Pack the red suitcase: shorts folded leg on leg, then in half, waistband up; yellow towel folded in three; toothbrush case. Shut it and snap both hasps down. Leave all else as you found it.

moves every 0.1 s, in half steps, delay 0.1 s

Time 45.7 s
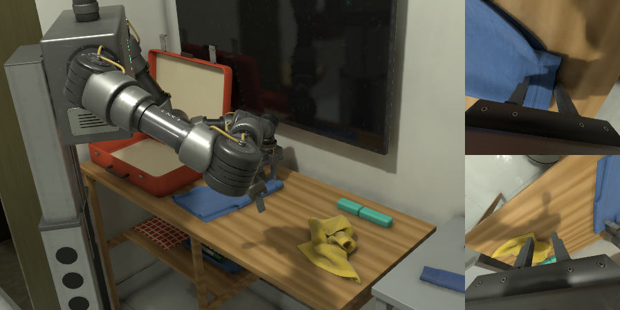C527 R510705573520594528457483589035e497632494 L520745675496600496578506562048e447683671

L499504502501500498497
hold
L500504500500500500497
hold
L502504501502500501497
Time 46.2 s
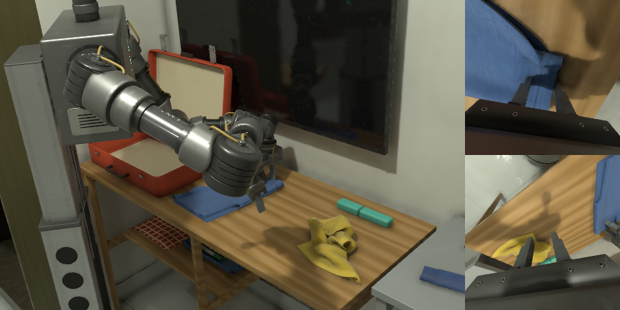C527 R510705573520594528457483589035e497632493 L520745675496600496578506562043e446683671

hold
L501504503501500498497
hold
L500504500501500498497
hold
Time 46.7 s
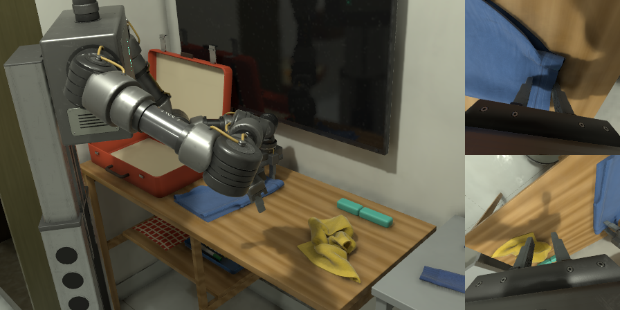C527 R510705573520594528457483589035e497632493 L520745675496600496578505562036e447683671

L500504500500500500497
hold
L500504500500498500497
hold
L499506502501500498497
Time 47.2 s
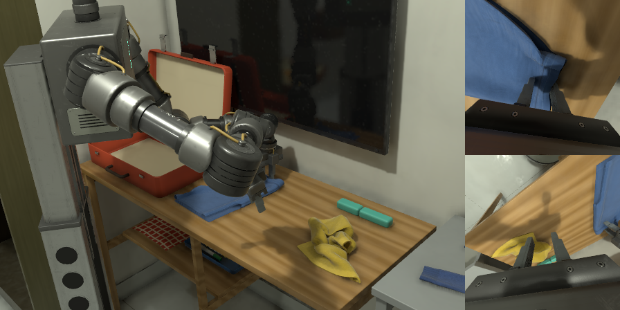C527 R510705573520594528457483589035e497632493 L520745675496600496578506563032e447683671

hold
L501504503500500500497
hold
L502506501500500500497
hold
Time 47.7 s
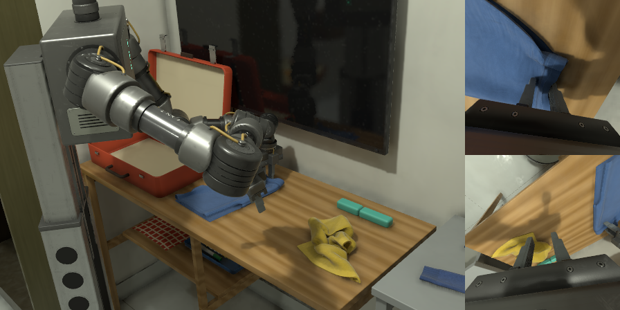C527 R510705573520594528457483589035e497632493 L520745675496600496578506563025e447683671

L500506500501500498497
hold
L499506502502500501497
hold
L499506502500500500497
